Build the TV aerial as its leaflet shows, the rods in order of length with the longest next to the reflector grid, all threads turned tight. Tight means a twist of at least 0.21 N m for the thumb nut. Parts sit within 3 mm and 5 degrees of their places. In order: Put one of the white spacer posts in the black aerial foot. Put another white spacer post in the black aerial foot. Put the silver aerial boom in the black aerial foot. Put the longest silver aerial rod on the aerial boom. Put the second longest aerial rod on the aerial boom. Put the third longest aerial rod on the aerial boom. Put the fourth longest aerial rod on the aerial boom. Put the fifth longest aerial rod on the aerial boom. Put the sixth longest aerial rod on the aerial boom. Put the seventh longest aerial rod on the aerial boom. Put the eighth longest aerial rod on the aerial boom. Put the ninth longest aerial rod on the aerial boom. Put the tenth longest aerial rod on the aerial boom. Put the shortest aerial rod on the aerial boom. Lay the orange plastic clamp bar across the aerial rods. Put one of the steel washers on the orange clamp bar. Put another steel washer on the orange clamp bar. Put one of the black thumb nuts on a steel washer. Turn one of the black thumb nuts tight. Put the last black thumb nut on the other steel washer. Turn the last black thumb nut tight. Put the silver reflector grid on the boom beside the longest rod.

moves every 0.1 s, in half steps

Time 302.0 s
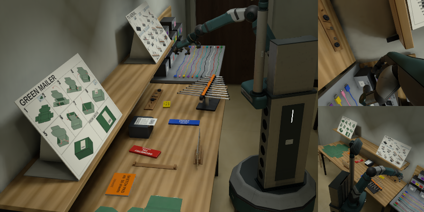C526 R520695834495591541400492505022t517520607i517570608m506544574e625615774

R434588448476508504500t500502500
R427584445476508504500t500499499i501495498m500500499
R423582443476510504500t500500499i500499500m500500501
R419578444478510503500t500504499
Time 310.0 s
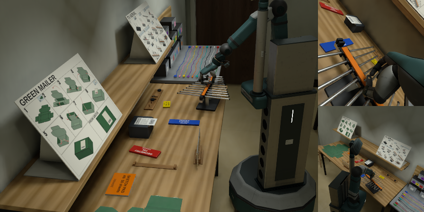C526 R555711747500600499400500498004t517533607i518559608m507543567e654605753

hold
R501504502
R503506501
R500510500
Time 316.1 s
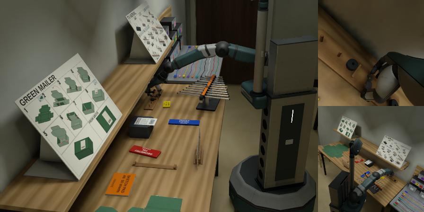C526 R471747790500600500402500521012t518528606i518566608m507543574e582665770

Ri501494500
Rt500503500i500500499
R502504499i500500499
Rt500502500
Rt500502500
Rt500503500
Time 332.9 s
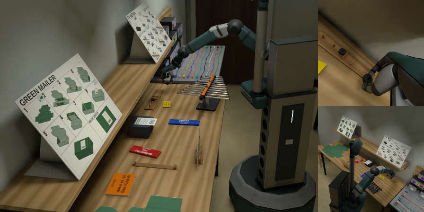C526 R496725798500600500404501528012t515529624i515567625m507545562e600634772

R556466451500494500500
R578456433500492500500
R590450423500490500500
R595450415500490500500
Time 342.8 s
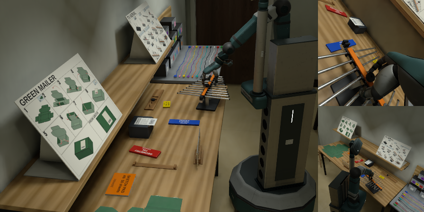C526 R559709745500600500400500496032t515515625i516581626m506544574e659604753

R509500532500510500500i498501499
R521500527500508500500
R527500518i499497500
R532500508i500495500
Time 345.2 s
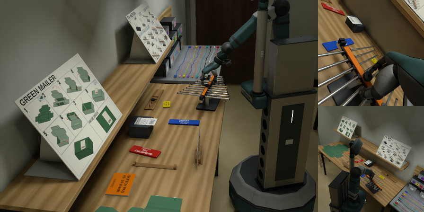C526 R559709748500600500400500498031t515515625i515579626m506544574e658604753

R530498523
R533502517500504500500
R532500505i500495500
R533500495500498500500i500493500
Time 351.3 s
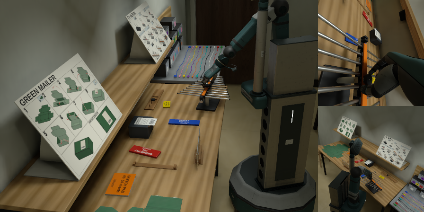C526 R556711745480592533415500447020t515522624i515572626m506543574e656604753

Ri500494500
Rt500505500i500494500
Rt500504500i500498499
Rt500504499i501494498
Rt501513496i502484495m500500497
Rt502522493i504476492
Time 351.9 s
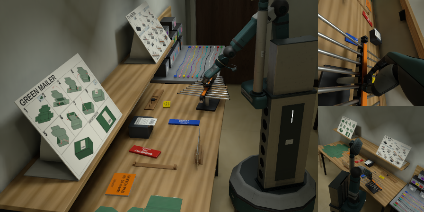C526 R556711745480592533415500447012t515528624i516566625m506543574e656604753

Rt502525491i504474490m500500497
R501498502494506499500m500500497
R497498507472538490500m500500497
R495496511446574481500i504475491m500500497
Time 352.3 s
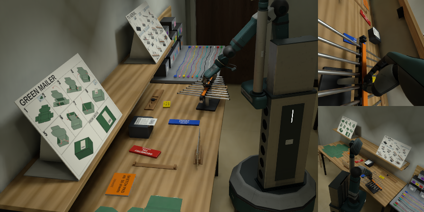C526 R556711745485595527410499455010t515529624i515565625m506544570e656604753

R494496513431594483500t503523492m500500497
R499498513430598492500
R503500512430596506500t505523492m500500497
R506502513432590517500
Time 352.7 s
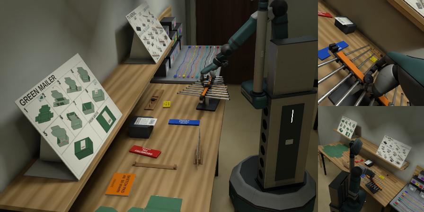C526 R556711746495598483402499522010t513529624i518564626m506544566e655604753

R507500510454558514500m500500497
R504500507480524506500
Rt507523492m500501498
R501498502
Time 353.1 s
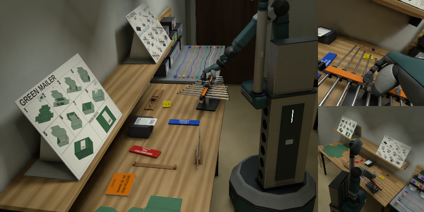C526 R556711746482592466412500547010t514529624i518565626m506544563e657604753

Rt505518495i501480493
Rt501506498i500493498
Rt499499500i500501500m500499501
Rt499497500i500503500
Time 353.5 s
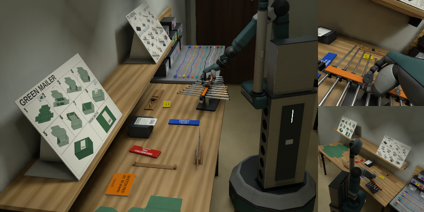C526 R556711746482592466411500546013t514528624i518566626m506544563e657604753

Rt499496500i501505500
Rt500494500i499506500m500499505
Rt501496500i498504499m500500506
Rm500499507
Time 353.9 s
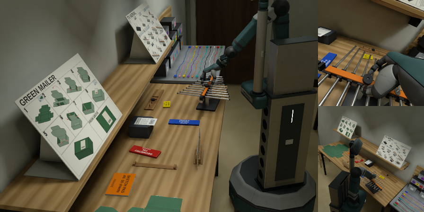C526 R556711746482592466411500546020t514523624i517572625m506543568e657604753

R500500500503496501500i498500500m500500506
R499498498519478499500
R498498494536458500500i499499500m500501503
R497498492546444500500
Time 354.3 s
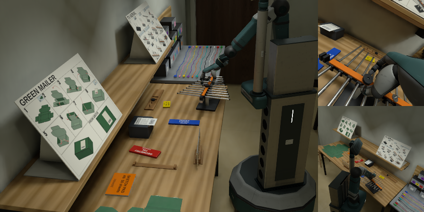C526 R556711746488597479404494528020t515522624i515572625m506543574e657604753

R499498491550440500500
R499500491552438502500
R501500490550438503500
R501500490550440503500
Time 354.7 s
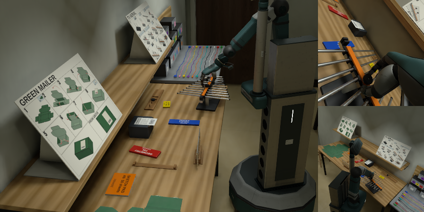C526 R556711746489599510402491481020t515522624i515571625m506543574e656604753

R502500492547442502500
R502502492543448503500
R503502493533458502500
R502500496520476501500
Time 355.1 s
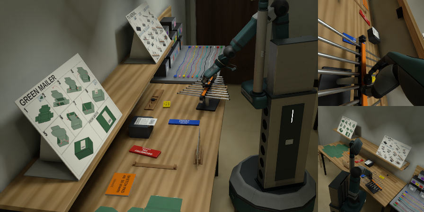C526 R556711746480593532414499448020t515522624i515571625m506543574e656604753

hold
R502500499
hold
Rt500504500i499496500
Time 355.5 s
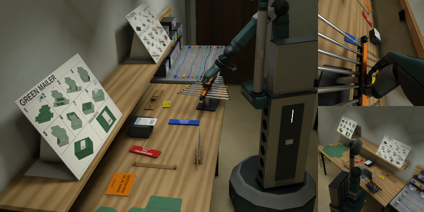C526 R556711745480592532415500447020t515522624i515571625m506543574e657604753

R500500500500500500500
Ri500496500
Rt500503500i500495500
Rt500503500i500495500
Ri500499500
Rt500503501
Rt500503499i501493498
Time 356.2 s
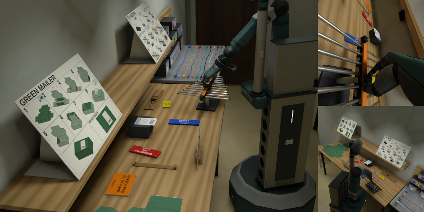C526 R556711745479592532415500447012t515528625i515567626m506544574e656604753

Rt501513496i502483495m500500497
Rt502522492i504475491
R500498500494506499500t503523492i505474490m500500497
R498498504471538488500t503523492m500500497
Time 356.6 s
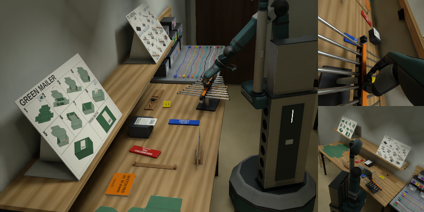C526 R556711745481594530413499450010t515529624i519564625m506544571e656604753

R494498509445574479500m500500497
R498498511433592482500m500500497
R501500512430598492500t507524491m500500497
R506500513427598506500t510524491i497476490m500500497
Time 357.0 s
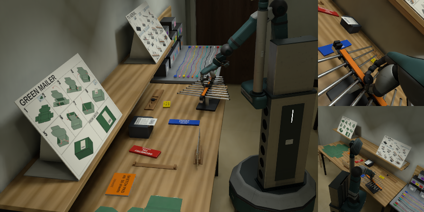C526 R556711746497599488401499513007t508531623i522563625m506544567e655604753

R509500513431590515500t513523492m500500497
R507500510454558514500
R504500507480524506500t510523492i505475490m500501497
hold
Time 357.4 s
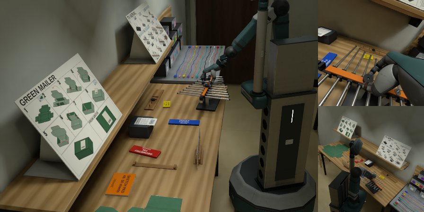C526 R556711746482592466411500546010t516530624i517565626m506544564e657604753

hold
R500500500
hold
R501498497
hold
R500500500500500500500
hold
hold
hold
R500500500
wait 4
Rt503514496i499484495
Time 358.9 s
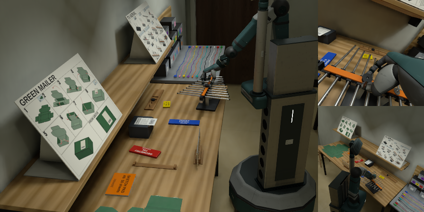C526 R556712747482592466411500546011t518529624i519564626m506545563e657604753

Rt500501500i500499500
Rt500498500i501502500
Rt500496500i501504500
Rt500494500i500505500m500499502
Rt499495500i498506500m500499506
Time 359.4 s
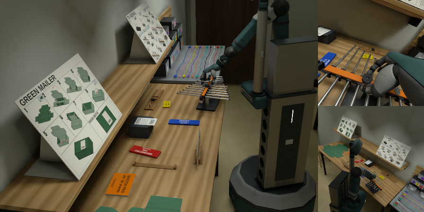C526 R556712747482592466411500547018t517524624i520569626m506544564e657604753

Rt498497500i496503500m500498507
Rm500499507
R501498497507490500500m500500506
R498496494526470499500m500501504
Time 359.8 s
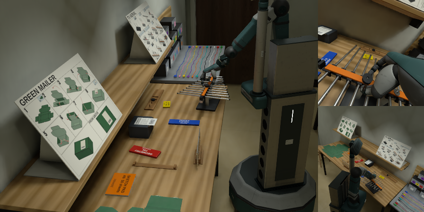C526 R556712747484594469409498542020t516522624i516571626m506543573e657604753

R496494491542450501500
R498496489549442501500
R499498491549440501500
R501500490550440500500
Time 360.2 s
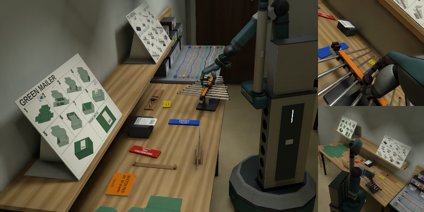C526 R556711746490599497400490500021t516522624i516571626m506543574e657604753

R501500490550438503500
R501500490550438503500
R502500492545442503500
R503502493540452502500
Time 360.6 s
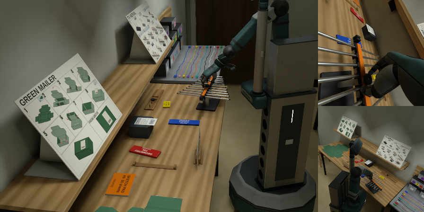C526 R556711746483595526410496457021t516522624i516571626m506543574e656604753

R504502495528466503500
R502500496513482501500
hold
R499500498500500500500
R500500500
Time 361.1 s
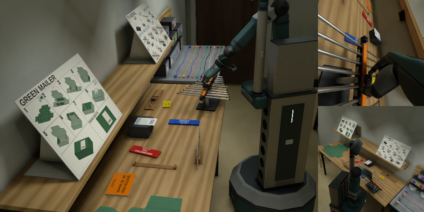C526 R556711745479592533415500447021t516522624i516571626m506543574e657604753

Rt499505500i499494499
hold
Rt500504500i500494500
Rt500504500i500496500
Rt500504500i500501500
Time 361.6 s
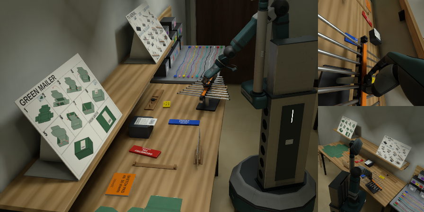C526 R556711745479592532415500447013t515527624i515566626m506543574e657604753

Rt500504500
Rt501506499i501490498
Rt502516495i503480494m500500497
Rt503524491i505473490
Rt502524491i504475490m500500497
R499500503487518494500t502525491i502474490m500500497
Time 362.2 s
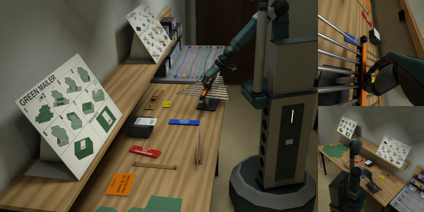C526 R556711746479592532415499447009t515530624i519564625m506544571e657604753

R496500505460554483500m500500497
R495498511438584479500t504524491m500500497
R497498514431596486500
R502500513431596498500t507525491m500500497
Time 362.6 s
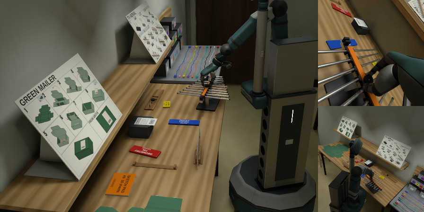C526 R556711745498600501400499495009t512530624i515564625m506544568e655604753

R506502516428596512500
R507504514439578517500
R507502510466544511500m500501497
hold
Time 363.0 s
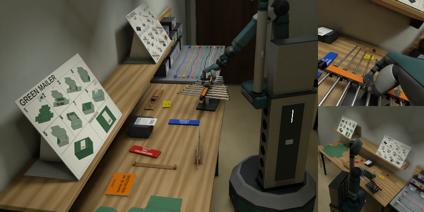C526 R556711746482592466411500546009t512530624i516564625m507544565e657604753

hold
Rt509524491i504475490
Rt505514496i502486496
Rt500501500i499499500
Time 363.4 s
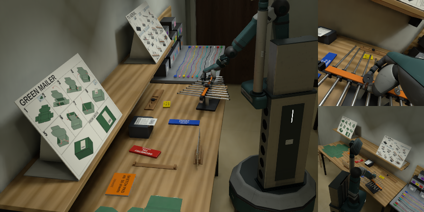C526 R556711746482592466411500546009t513530624i519565626m507545563e657604753

Rt499498500i499502500
Rt499496500i499504500
Rt500493500i499506500m500499503
Rt502493500i498506499m500499506
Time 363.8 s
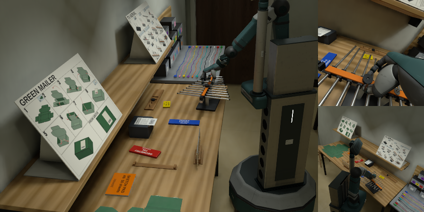C526 R556711746482592466411500546016t512526624i517569626m507544563e657604753

Rt503496500i499502499
Rm500500506
R499500498507490500500m500500506
R499498496526470499500
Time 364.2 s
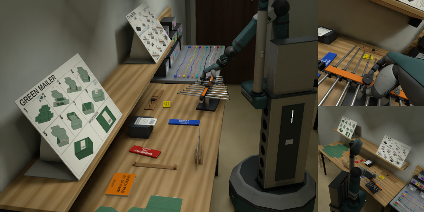C526 R556711746483593467410499544021t514522624i516571625m507543571e657604753

R498498494542452501500
R497498492549442501500
R499500491550440500500
R501500490550438500500
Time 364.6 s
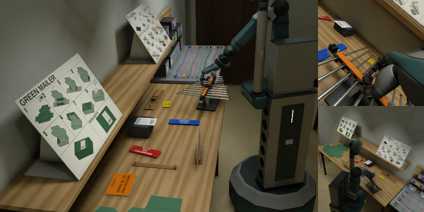C526 R556711746490599494401491506021t515522624i516571625m507544574e657604753

R501500490550438503500
R501500490550438503500
R502500492545444503500
R503500493538452503500
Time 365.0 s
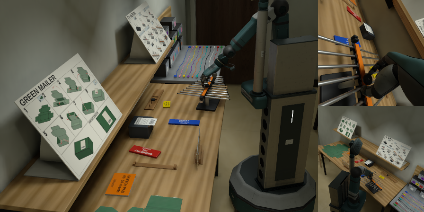C526 R556711746485596523408495461021t515522624i516571625m507544574e656604753

R504502495528466503500
R502502496514482500500
hold
R500498500500500500500
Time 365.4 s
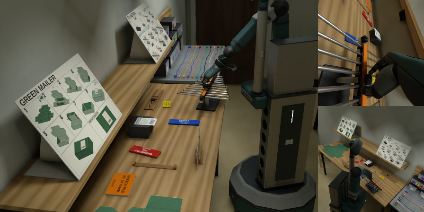C526 R556711745480592533415500447021t515522624i516571625m507544574e656604753

hold
R500500500t501504500i500497500
hold
Ri499497500
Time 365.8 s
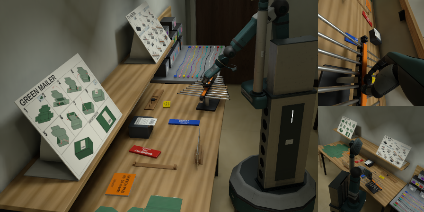C526 R556711746479592533415500447017t515524624i516569625m507544574e656604753

Rt500503500i499497500
Rt500503500i500497500
Ri500496500
Rt500503500i500496500
Rt500503500i500501500
Ri501496499
Rt501512497i502486496m500500498
Rt502521493i504477492m500500497
Rt502523491i504475491m500500497
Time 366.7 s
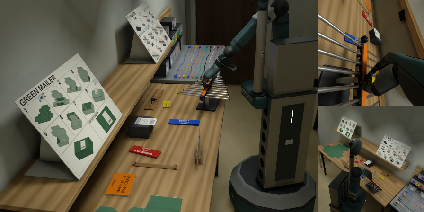C526 R556711745479592532415500447010t516529624i516565625m507544572e656604753

R499498503487518494500t502524491i504475491m500500497
R496498505460554483500m500500497
R494498509438584479500m500500497
R496498512431596486500m500500497
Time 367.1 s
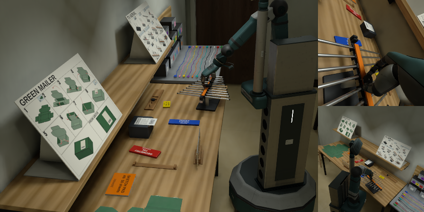C526 R556711746496599513403499477009t511530624i518564625m507544568e655604753

R502500513431596498500t508524492m500500497
R507502514428596512500
R507502514439578517500t513524492m500500497
R507502510466544511500
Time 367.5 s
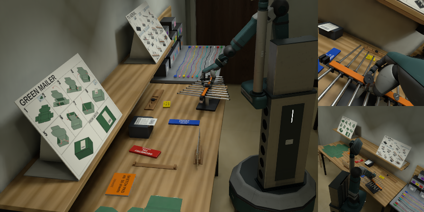C526 R556711746485594469409499541008t508531623i519564626m507544565e657604753

Rt515523492m500501498
hold
hold
Rt507513496i500485495
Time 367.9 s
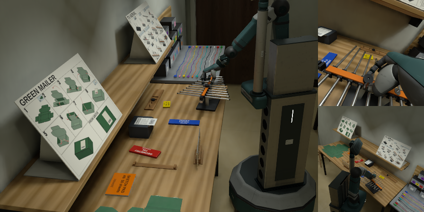C526 R556711746482592466411500546009t511531623i519565626m507545563e657604753

Rt500501500i500499500
Rt499498500i500502500m500499500
Rt499496500i500504500
Rt501493500i500505500m500499503
